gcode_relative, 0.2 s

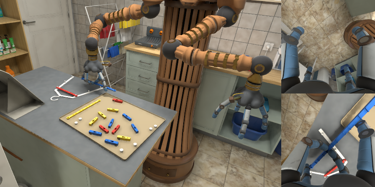R 384 -523 57, 0 0 -100, 93 -36 0, 7, tips 0 -13 162, 116 1 177, 0 13 162, -130 0 171. L 579 376 150, 0 0 -100, 0 -100 0, 195, tips 0 110 179, 110 0 179, 0 -110 179, -110 0 179. Base. Camera 1440 141 704, -83 -25 -50, -32 94 6

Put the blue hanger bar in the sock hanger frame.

T1 G91 G1 X-14.6 Y-29.1 Z-0.3 A0.0 B0.0 C0.0 S0.0
